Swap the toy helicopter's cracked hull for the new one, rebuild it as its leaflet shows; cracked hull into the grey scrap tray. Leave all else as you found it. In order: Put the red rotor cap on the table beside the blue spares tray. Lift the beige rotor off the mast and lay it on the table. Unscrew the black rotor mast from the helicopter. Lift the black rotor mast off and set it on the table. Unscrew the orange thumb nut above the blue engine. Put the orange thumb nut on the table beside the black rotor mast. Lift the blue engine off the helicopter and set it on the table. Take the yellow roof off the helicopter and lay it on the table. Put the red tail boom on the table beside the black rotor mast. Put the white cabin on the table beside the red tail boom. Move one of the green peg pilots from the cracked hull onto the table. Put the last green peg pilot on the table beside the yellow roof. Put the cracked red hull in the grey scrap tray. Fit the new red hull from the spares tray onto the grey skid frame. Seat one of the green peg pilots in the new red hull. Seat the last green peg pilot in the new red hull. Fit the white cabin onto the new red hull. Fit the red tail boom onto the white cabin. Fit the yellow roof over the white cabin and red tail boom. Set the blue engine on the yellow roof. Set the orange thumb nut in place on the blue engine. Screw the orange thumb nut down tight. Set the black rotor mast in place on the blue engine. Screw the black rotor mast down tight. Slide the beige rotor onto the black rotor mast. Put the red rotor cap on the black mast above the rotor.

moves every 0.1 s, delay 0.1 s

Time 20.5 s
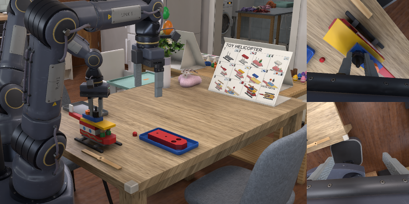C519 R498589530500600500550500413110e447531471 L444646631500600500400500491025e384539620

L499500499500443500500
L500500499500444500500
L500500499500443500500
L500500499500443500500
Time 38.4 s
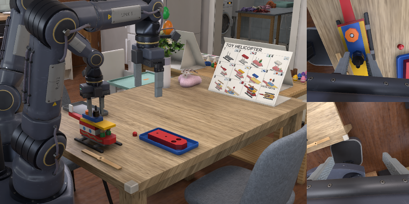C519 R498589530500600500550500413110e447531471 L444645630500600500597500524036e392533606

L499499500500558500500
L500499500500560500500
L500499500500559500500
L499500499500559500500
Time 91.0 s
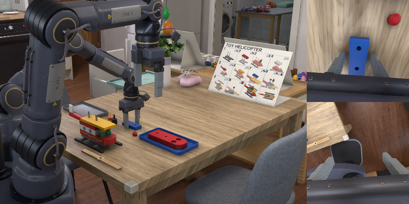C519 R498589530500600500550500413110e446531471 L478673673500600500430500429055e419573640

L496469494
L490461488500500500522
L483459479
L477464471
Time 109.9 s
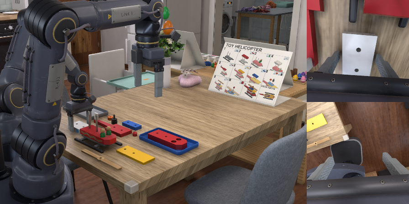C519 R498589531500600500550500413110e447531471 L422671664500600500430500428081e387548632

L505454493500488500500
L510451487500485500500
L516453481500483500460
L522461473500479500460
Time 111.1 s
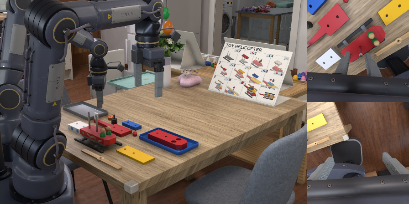C519 R498589530500600500550500413110e447531471 L451636631500600500509500400034e387535612

L512514484500490500500
L504511494
hold
hold
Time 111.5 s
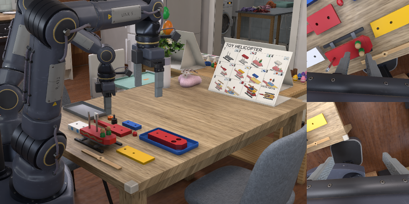C519 R498589530500600500550500413110e447531471 L457640623499600500526500404034e394536612

hold
L500511500500499499500
L500524500
L499536500500500500500
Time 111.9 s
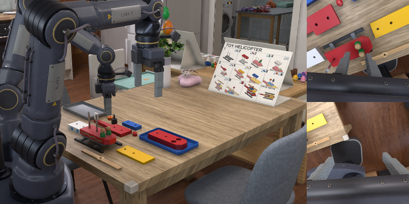C519 R498589530500600500550500413110e447531471 L457643623500600500527500404034e397537613

L499542499
L499535499
L499525500500500500475
L499513500
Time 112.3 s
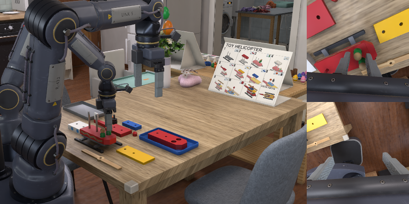C519 R498589530500600500550500413110e446531471 L457659623500600500527500404034e407542616

L499504500
hold
hold
hold
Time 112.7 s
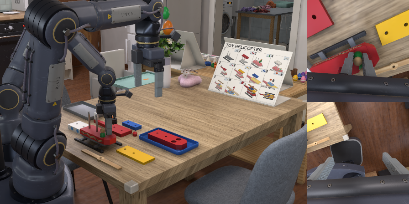C519 R498589530500600500550500413110e446531471 L457662623500600500527500404019e407543616

hold
L499495499
L499489499
L500483499
L501481501
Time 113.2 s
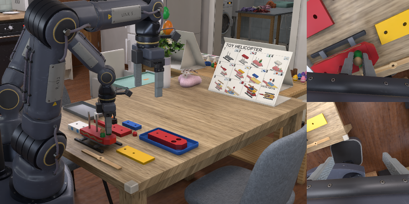C519 R498589530500600500550500413110e446531471 L457660623500600500527500404019e406542616

L507483505
L514488510
L525496519
L532505524
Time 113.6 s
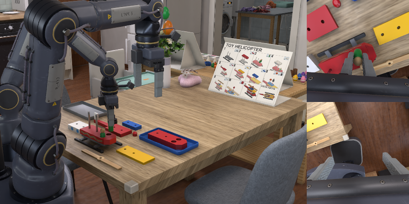C519 R498589530500600500550500413110e447531471 L461653625500600500527500404019e404541615

L531516523
L526525520
L516527513
L507523505
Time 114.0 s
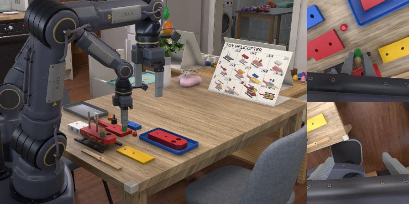C519 R498589530500600500550500413110e446531471 L474659635499600499527500404019e416550620

L501514501
hold
L499500499
hold
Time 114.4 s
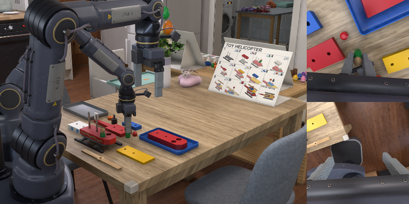C519 R498589530500600500550500413110e446531471 L476666636500600500527500404019e420554622

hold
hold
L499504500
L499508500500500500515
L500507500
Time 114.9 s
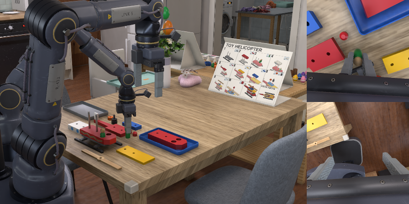C519 R498589530500600500550500413110e446531471 L476667636500600500527500404019e421555622

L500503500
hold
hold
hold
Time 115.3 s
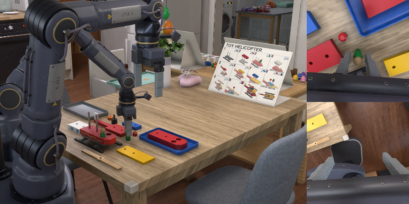C519 R498589530500600500550500413110e446531471 L476669637500600500527500404034e421555623

hold
hold
L499494499
L499488499
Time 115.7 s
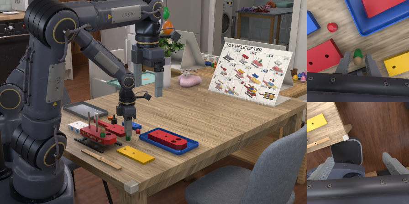C519 R498589530500600500550500413110e446531471 L476668636500600500527500404034e421555622

L499481499
L498475499
L493465495
L486458489
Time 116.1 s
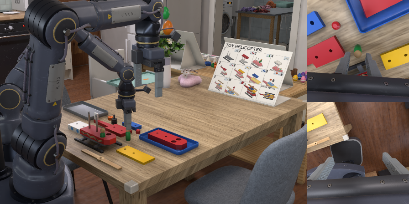C519 R498589530500600500550500413110e446531471 L474657636500600500527500404034e415549620

L476462480
L468472474500500500500
L463479471
L463484471
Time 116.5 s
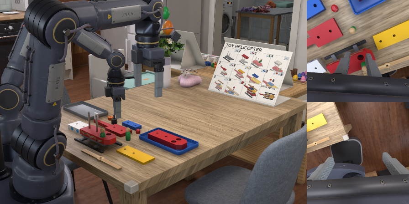C519 R498589530500600500550500413110e446531471 L464645627500600500527500404034e404541615

L468488475
L477491482
L487495490
L496498496
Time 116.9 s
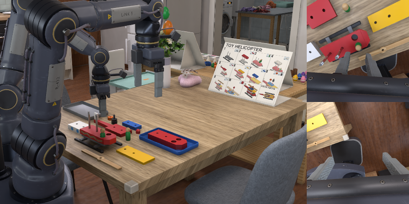C519 R498589530500600500550500413110e447531471 L452640618500600500527500404034e389534610

hold
hold
L499511500
L499524500
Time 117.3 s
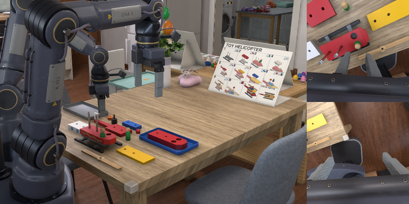C519 R498589530500600500550500413110e447531471 L452642617500600500527500404034e391535610

L499536500
L499542500
L499536500
L499526499500501500476
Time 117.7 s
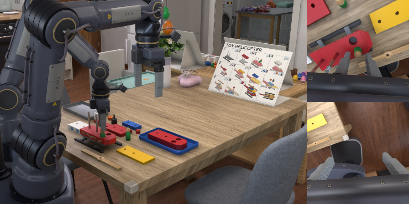C519 R498589530500600500550500413110e447531471 L452656617500600500527500404034e399538613

L499513499
L499504500
hold
hold
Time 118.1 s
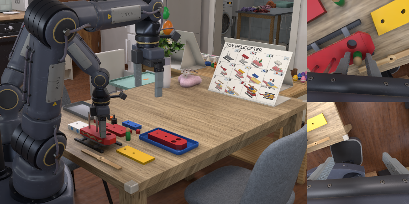C519 R498589530500600500550500413110e446531471 L452662617500600500526500403028e405541614

hold
hold
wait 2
L499495500
L499489500
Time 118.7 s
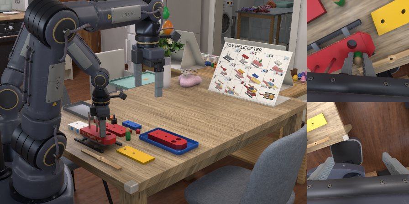C519 R498589530500600500550500413110e447531471 L452661617500600500526500403019e405541614

L499484499
L501482499
L508482501
L516486504
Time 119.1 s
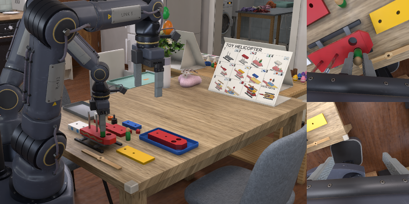C519 R498589530500600500550500413110e447531471 L453654618500600500526500403019e400538613

L528494507
L538500510
L543505511e531518509
L542508511500499499500
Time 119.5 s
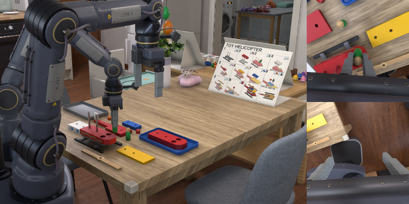C519 R498589530500600500550500413110e447531471 L469653622499600500526500403019e410543615

L537517510
L531524507
L519525504
L508521502
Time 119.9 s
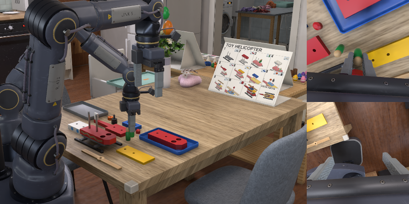C519 R498589530500600500550500413110e446531471 L482662625499600499527500404019e423553618

L502512501
hold
hold
hold
L499504500
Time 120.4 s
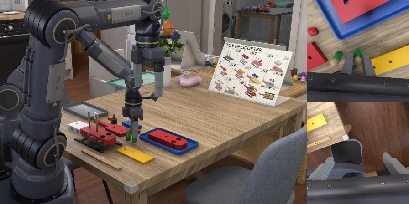C519 R498589530500600500550500413110e446531471 L483666625500600500527500404019e425555618

L499509500501500500515
L499508500
L499503499
hold
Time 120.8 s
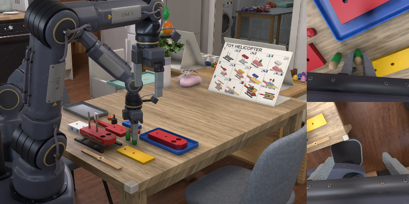C519 R498589530500600500550500413110e446531471 L483669625500600500527500404033e426556618

hold
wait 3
L499494500
L499488500
L499481499
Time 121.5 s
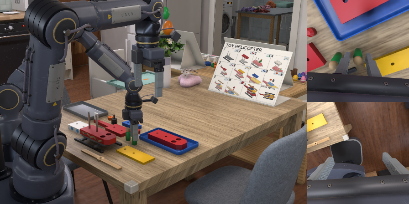C519 R498589530500600500550500413110e446531471 L483668625500600500527500404034e426555618

L498475499500502500500
L492465499500511500500
L485461499500521500540
L480468499500523500540
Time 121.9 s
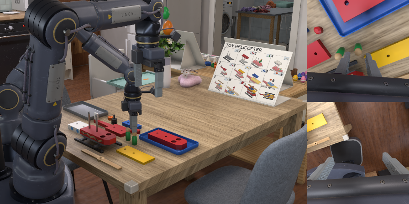C519 R498589530500600500550500413110e446531471 L481655625500600501516500401034e416548617

L477479499500522500540
L472485499500529500540
L466486498500537501534
L459486497500538501500
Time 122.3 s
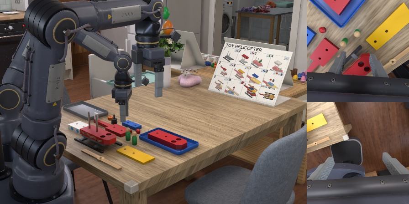C519 R498589530500600500550500413110e446531471 L470646625501600501475501403066e403542618

L455486497500534500500
L462489497500526500500
L471491498500520501500
L485495499500511501500
